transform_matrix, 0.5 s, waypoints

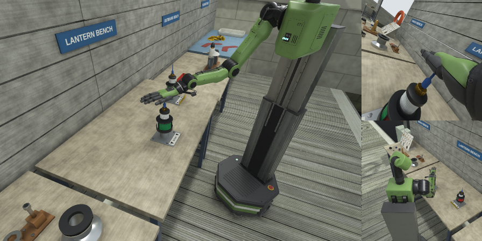R 723 -249 199, 47 -6 -88, 87 -12 47, 30, tips 55 104 75, 27 143 97, 5 154 102, -17 144 98. Base. Camera 1162 509 778, -49 -63 -59, -81 58 5
matrix: 0.131 0.874 0.467 0.723 0.991 -0.117 -0.059 -0.249 0.003 0.471 -0.882 0.199; gripper: 0.030; thumb: 0.055 0.104 0.075; index: 0.027 0.143 0.097; middle: 0.005 0.154 0.102; ring: -0.017 0.144 0.098
base: 0.000 0.000 0.000

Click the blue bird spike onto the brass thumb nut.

matrix: 0.140 0.879 0.456 0.722 0.990 -0.129 -0.057 -0.249 0.009 0.459 -0.888 0.207; index: 0.026 0.143 0.097; ring: -0.017 0.144 0.097
